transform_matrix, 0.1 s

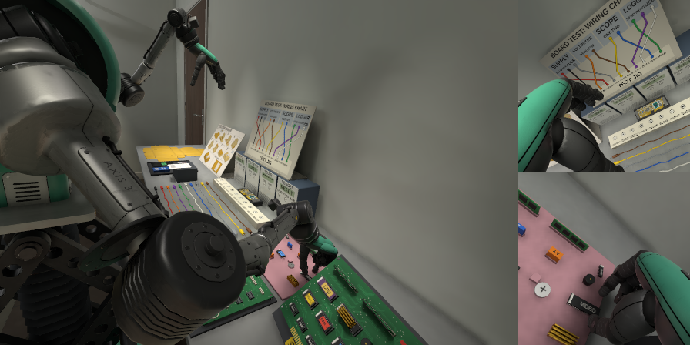R 529 -279 43, 0 -1 -100, 100 -5 0, 15, tips 15 26 125, 15 67 126, 6 44 74, -10 41 66, -22 39 59. L 450 264 498, 0 0 -100, -100 0 0, 96, tips 15 12 123, 21 -106 124, 4 -106 125, -13 -107 122, -28 -104 102. Base. Camera 79 -610 478, 56 77 -31, 82 -57 9
right matrix: 0.053 0.999 -0.004 0.529 0.999 -0.053 -0.010 -0.279 -0.011 -0.003 -1.000 0.043; gripper: 0.015; thumb: 0.015 0.026 0.125; index: 0.015 0.067 0.126; middle: 0.006 0.044 0.074; ring: -0.010 0.041 0.066; little: -0.022 0.039 0.059
left matrix: 0.001 -1.000 -0.005 0.450 -1.000 -0.001 -0.001 0.264 0.001 0.005 -1.000 0.498; gripper: 0.096; thumb: 0.015 0.012 0.123; index: 0.021 -0.106 0.124; middle: 0.004 -0.106 0.125; ring: -0.013 -0.107 0.122; little: -0.028 -0.104 0.102
base: 0.000 0.000 0.000

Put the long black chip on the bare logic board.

right matrix: 0.052 0.999 -0.004 0.530 0.999 -0.052 -0.011 -0.278 -0.012 -0.003 -1.000 0.034; gripper: 0.014; index: 0.015 0.067 0.125; little: -0.021 0.039 0.060
